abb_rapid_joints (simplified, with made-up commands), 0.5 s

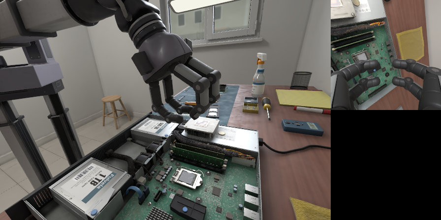R joints -47 159 159 -1 -61 17, 676 671 934, 34 34 -87, 78 42 47, 22, tips 18 -19 131, 18 19 131, -18 19 131, -18 -19 131. Torso joints 819. Camera 894 562 1048, -90 23 -37, 28 96 -9
MoveAbsJ [-47.3,159.3,159.3,-1.3,-61.1,17.4], v10, fine, tool0;
g_MoveTo 22.0;
Set_thumb [18.4,-19.1,130.8];
Set_index [18.4,18.9,130.8];
Set_middle [-18.4,18.9,130.8];
Set_ring [-18.4,-18.9,130.8];
Set_torso [819.5];

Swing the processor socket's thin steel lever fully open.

MoveAbsJ [-47.3,159.6,159.6,-1.3,-61.3,17.3], v150, fine, tool0;
Set_thumb [18.4,-18.9,130.8];
Set_index [18.4,19.1,131.2];
Set_middle [-18.4,19.1,131.2];
Set_ring [-18.4,-19.1,131.2];
Set_torso [762.1];
